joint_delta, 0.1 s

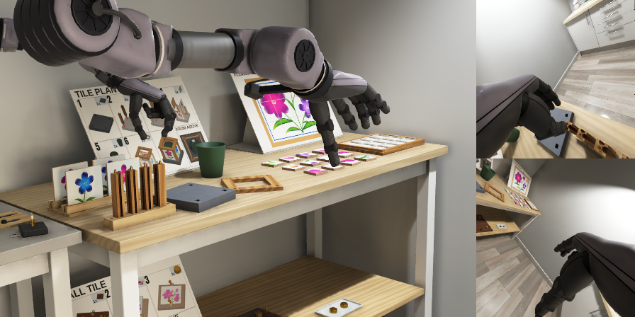R joints -46 17 132 14 -27 -17, 299 -290 273, 39 -7 -92, 86 39 33, 96, tips 15 -12 123, 26 105 124, 5 106 125, -16 106 122, -40 102 103. L joints -33 37 117 45 -38 -19, 320 346 203, 8 -6 -99, -88 47 -10, 32, tips 15 -23 125, 23 -70 125, 5 -71 125, -11 -40 66, -27 -38 60. Torso joints 788. Base. Camera -529 -1107 494, 59 78 -21, 80 -60 -3

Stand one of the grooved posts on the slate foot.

R500501500500500501500t500500500i500500500m500500500r500500500l500500500 L530504480575456286501t500500500i500500500m500500500r500501501l500500500
